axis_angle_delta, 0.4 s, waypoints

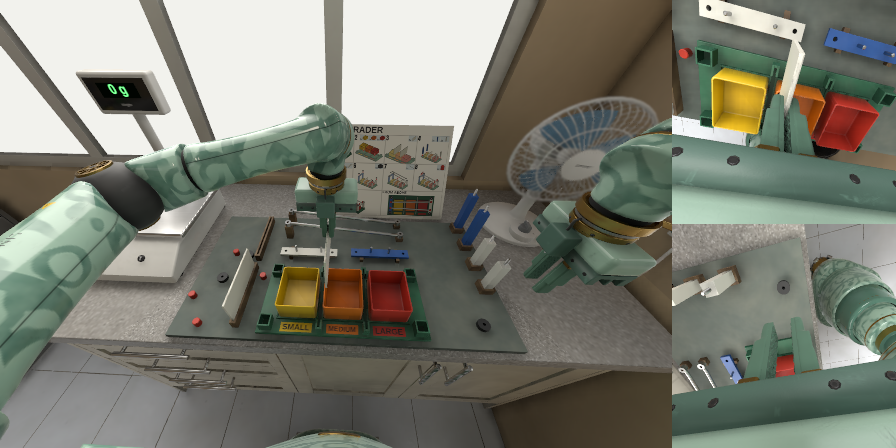R 343 -319 212, 0 0 -100, -100 0 0, 16. L 467 35 183, 0 0 -100, 0 -100 0, 3. Base. Camera 128 3 532, 72 3 -70, 4 -100 0

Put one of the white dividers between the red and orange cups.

right position: 0.0 0.0 0.0
left position: -5.2 -7.9 -1.2; rotation: -0.77 0.64 -0.09 0.3; gripper: 0.0
base: 0.0 0.0 0.0
